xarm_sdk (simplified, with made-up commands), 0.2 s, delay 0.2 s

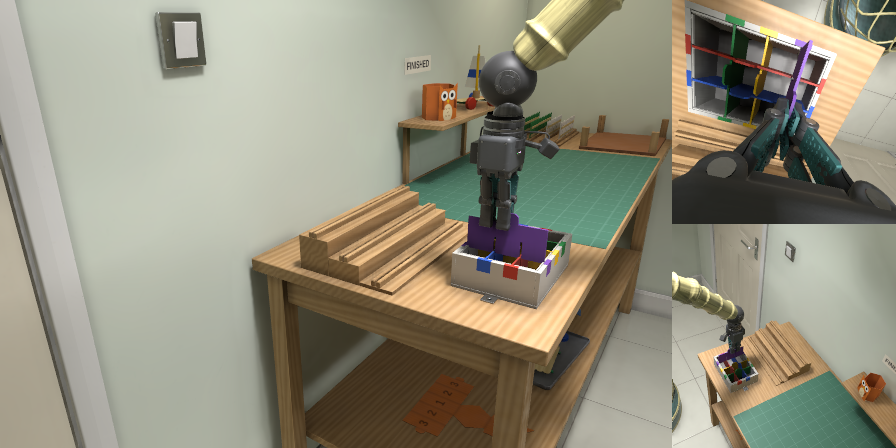R 677 -22 128, 0 0 -100, -60 80 0, 2. Camera -50 469 441, 90 -25 -35, -28 -96 -3
arm.set_servo_cartesian([677.2, -22.1, 127.9, -179.8, -0.1, -142.8])
arm.set_gripper_position(18)

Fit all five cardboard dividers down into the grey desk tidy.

arm.set_servo_cartesian([677.4, -22.4, 123.6, -179.8, 0.0, -142.8])
arm.set_gripper_position(0)
